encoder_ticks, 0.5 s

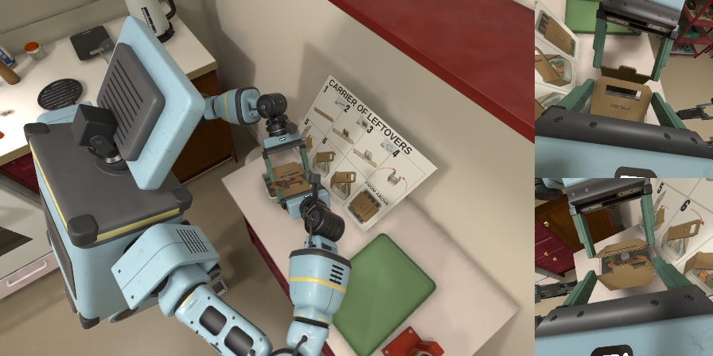R joints -34 101 67 119 -49 45 -46, 478 -247 131, 29 76 -58, 94 -35 0, 100. L joints 107 -5 -59 67 -82 77 -44, 496 -197 135, -27 -72 -64, -94 35 0, 100. Torso joints 354. Base. Camera 199 -505 868, 28 40 -87, 78 -62 -4
1658,3197,2813,3398,1489,2563,1523,100,3266,1990,1379,2810,1121,2924,1544,100,354,0,0,2048

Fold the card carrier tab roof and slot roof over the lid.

1663,3197,2812,3400,1482,2566,1535,97,3233,1983,1378,2809,1117,2893,1522,96,354,0,0,2048
